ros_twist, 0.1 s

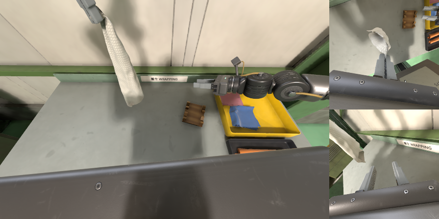R 467 -189 245, 47 82 -34, 74 -57 -35, 40. L 447 126 504, -1 -18 -98, -61 -78 14, 2. Base. Head -5 58. Camera 119 -7 602, 53 -5 -85, -9 -100 0

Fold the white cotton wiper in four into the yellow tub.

right_twist: {linear: {x: -0.040, y: 0.024, z: -0.006}, angular: {x: 0.10, y: -0.38, z: 0.40}}
right_gripper: {position: 0.040}
left_twist: {linear: {x: 0.000, y: 0.000, z: 0.000}, angular: {x: -0.02, y: -0.11, z: -0.57}}
left_gripper: {position: 0.000}
cmd_vel: {linear: {x: 0.000, y: 0.000}, angular: {z: 0.00}}
head: {pan: 0.00, tilt: 0.00}
